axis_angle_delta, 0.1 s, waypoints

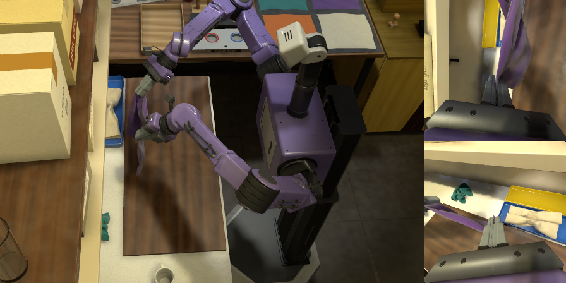R 542 -178 234, 67 37 -65, 48 -88 -1, 2. L 544 9 234, 66 -25 -71, -71 9 -70, 6. Base. Camera 494 979 1540, -11 -58 -81, -99 10 6

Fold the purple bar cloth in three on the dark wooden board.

right position: 1.9 1.5 -1.4; rotation: -0.05 -0.92 0.38 0.1; gripper: 0.4
left position: 1.8 1.3 -1.5; rotation: -0.78 0.63 -0.02 0.4; gripper: 0.5
base: 0.0 0.0 0.0
